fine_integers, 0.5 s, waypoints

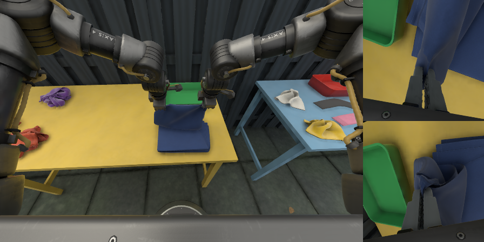R 590 -116 1001, 40 2 -92, -91 -5 -40, 3. L 580 93 1002, 40 2 -92, -92 -4 -40, 5. Base. Camera 128 0 1417, 65 0 -76, 0 -100 0
58989,-11620,100078,-20398,19391,-4062,344,57977,9273,100151,-20358,19454,-4084,535,0,0,0

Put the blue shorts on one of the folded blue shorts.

48062,-12159,89860,-19022,18104,-5867,0,46985,8773,89977,-18948,18183,-5912,0,1,0,1
